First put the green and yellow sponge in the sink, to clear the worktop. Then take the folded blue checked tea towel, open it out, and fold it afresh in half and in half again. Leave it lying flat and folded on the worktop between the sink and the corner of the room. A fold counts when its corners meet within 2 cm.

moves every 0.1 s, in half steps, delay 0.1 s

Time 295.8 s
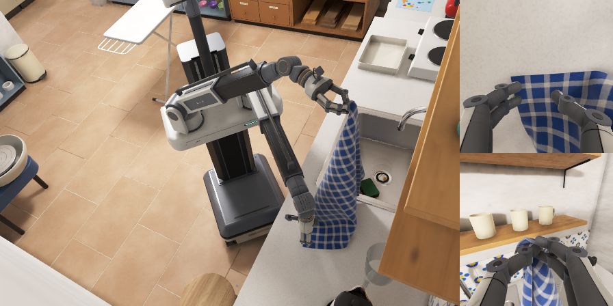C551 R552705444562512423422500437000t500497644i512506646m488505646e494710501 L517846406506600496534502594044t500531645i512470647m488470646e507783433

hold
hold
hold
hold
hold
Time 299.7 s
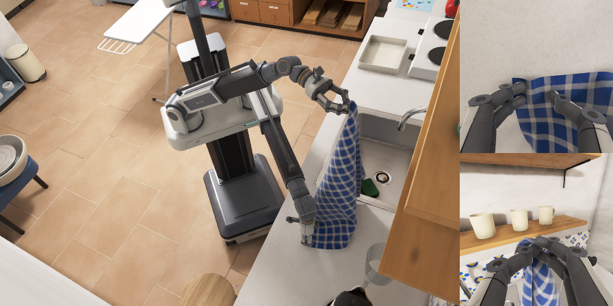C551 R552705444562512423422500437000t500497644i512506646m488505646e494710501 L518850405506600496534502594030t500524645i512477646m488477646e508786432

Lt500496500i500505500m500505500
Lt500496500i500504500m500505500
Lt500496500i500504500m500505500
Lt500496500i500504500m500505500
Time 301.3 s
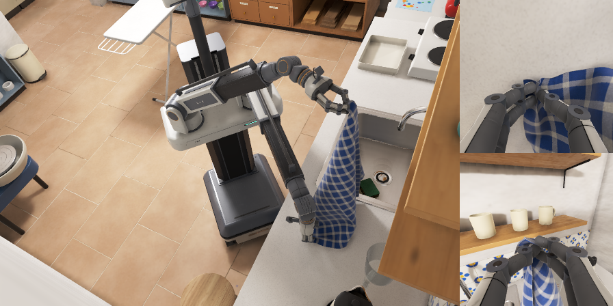C551 R551705444562512423422500437000t500497644i512506646m488505646e494710501 L518850405506600496534502594000t500510647i512492648m488494648e508786432

Lt500492497i500505498m500505498
Lt500481491i500512493m500514493
Lt500471484i500520489m500522488
Lt500468480i500524486m500526485
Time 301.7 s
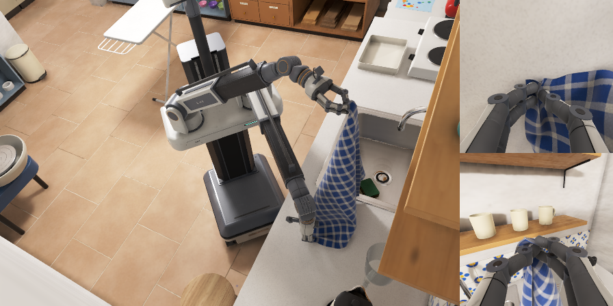C551 R551705444562512423422500437000t500497644i512506646m488505646e494710501 L518850405506600496534502594000t500511646i512495647m488495648e508786432

hold
hold
hold
R497496488501498498500 L495494511496512498500i500523487m500524486
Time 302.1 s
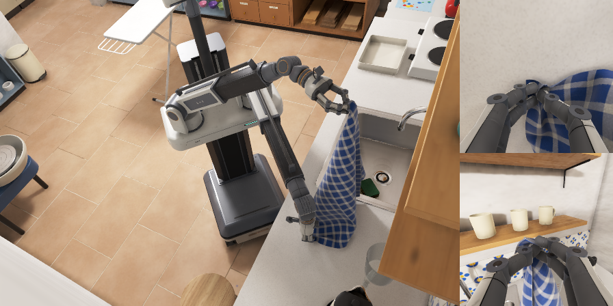C551 R552705444562512423422500437000t500497644i512506646m488505646e494710501 L518850405506600496534502594000t500508645i512495647m488496647e508786432

R495496472503496497500 L490488522492528494500
R492496450505492498500 L486480536488544488500
R490496439508490497500 L482472545487556485500
R489496432508490497500t500527482 L481470548485562485500
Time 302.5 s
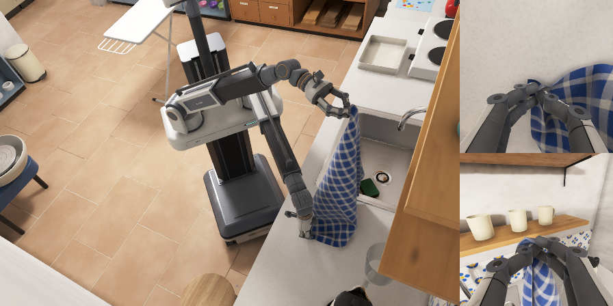C551 R551705437565513426425503434000t500498644i512506646m488505646e491709491 L516847410510599488554505584000t500508645i512495647m488496647e504784444

R489496432508490497500 L482470549485564485500
R486498434508490497500 L487470549483564484500
R480500436509490495500 L490468548485562485500
R472504435509494495500 L492464551487558485500
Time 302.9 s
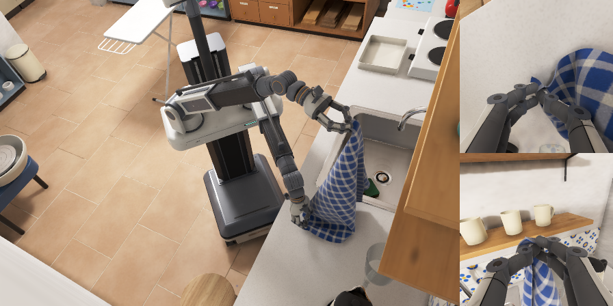C551 R549705422571516431429509430000t500498644i512506646m488505646e487707476 L513842419512595472586505551000t500508645i512495647m488496647e500781463

R464508434510498498500 L498458554491554485500
R451514432512506499500 L506446560498544486500
R439520431512514499500 L513436565504534486500
R429524433512516499500 L516434566508530488500
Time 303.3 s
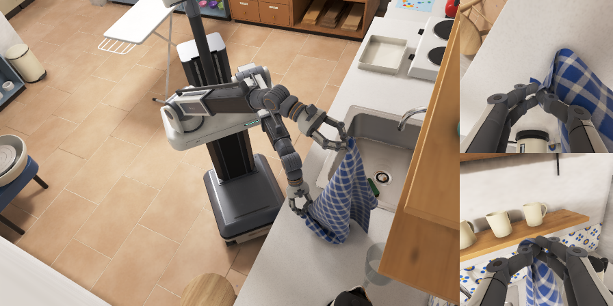C551 R543708410571520433430515430000t500498644i512506646m488505646e482707466 L513834429510593464598498521000t500508645i512495646m488496647e501777475

R424524435513516501500 L522434564508528488500
R422526439513516501500 L522434563506528487500
R424526440513518499500 L522432563506528487500
R423528442513518499500 L524432563507528485500
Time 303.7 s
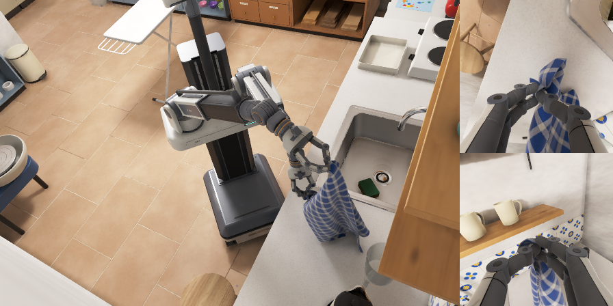C551 R526714394562527426422521441000t500498644i512506646m488504646e472710454 L518819443511593466599488498000t500508645i512495646m488496647e504764489

R422528443513516499500 L527432562508528486500
R418534448513516501500 L528432561508528486500
R419538455513518501500 L530430561506526487500
R423538466516516503500 L534428561505520489500
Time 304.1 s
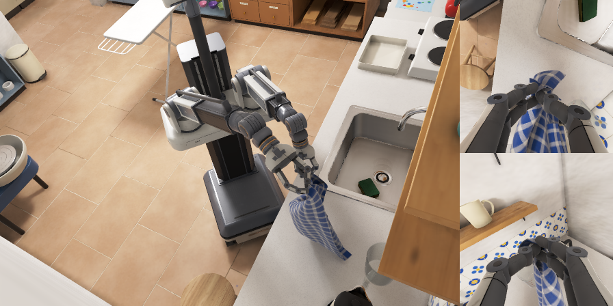C551 R510722382553534423416525453000t500498644i512506646m488504646e462712447 L524805456513594468595479477000t500507645i512495646m488496647e507753499

R431534473519512506500 L538426563506512492500
R435534480521512507500 L541424560506508492500
R437538485523512508500 L542424558506506492500
R434540490523512508500 L545424557506506492500
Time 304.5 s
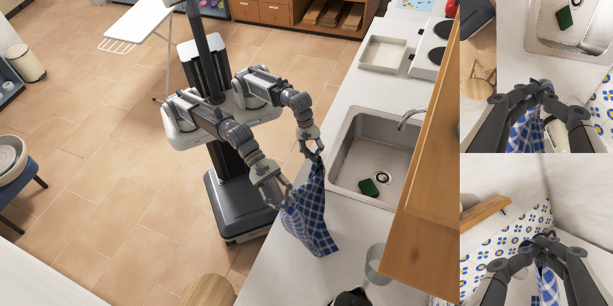C551 R497729376546544423411527463000t500498644i512506646m488504646e457713443 L531792467515594470591475468000t500507645i512496646m488496647e511744506

R433540492522510510500 L545422557505506494500
R434542495522510510500 L546422558505506494500
R434544495523510508500 L547424556505506494500
R434544495523512508500 L545424555506506492500
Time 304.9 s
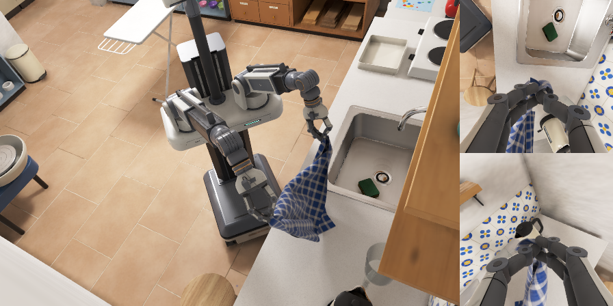C551 R482740374536560429407526475000t500497644i512506646m488504645e448714437 L542774480519594472588471463000t500507645i512496646m488496647e519728515

R434544495523512508500 L545426555506506492500
R441540495521510507500 L543430552505506494500
R447536496518508508500 L539438546505504494500
R458528496515506507500 L528450536502504495500
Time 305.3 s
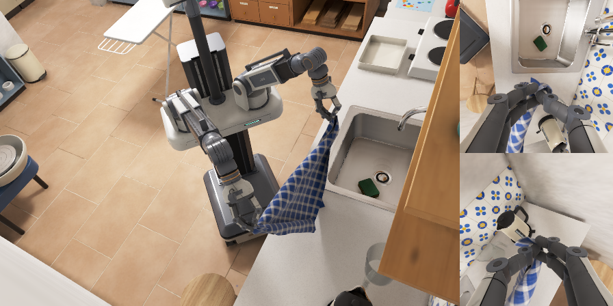C551 R470748373528571436404525485000t500497645i512506646m488503645e443715433 L551762489522594474585469458000t500507645i512496646m488496647e524719520

R468520499509506504500 L521464527502502496500
R482508501505504502500m500480489 L511478516
L504490506501500498500
hold
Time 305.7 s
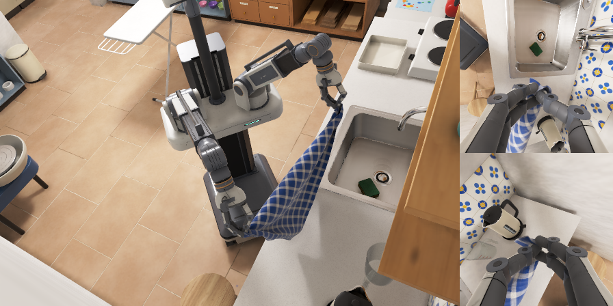C551 R464753372524577440403523491000t500497645i512506646m488503645e440717430 L555754495523594475584468456000t500507645i512496646m488496647e527713523

R499496502
hold
hold
hold
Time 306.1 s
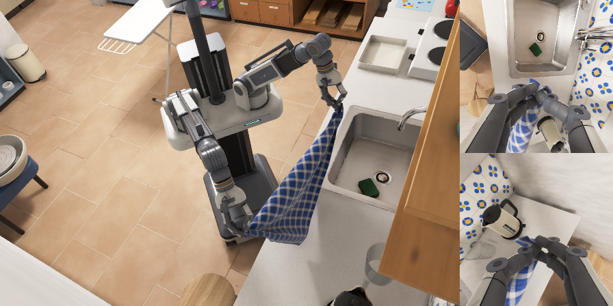C551 R464753372523577440403522491000t500497645i512506646m488503645e440716430 L556754495524594475584467456000t500507645i512496646m488496647e527713523

R490510493 L490508493
R480526482499500502500 L480522480499500502500
R474548469498500504500 L474538464497502503500
R477564463498500504500 L478550455497502503500
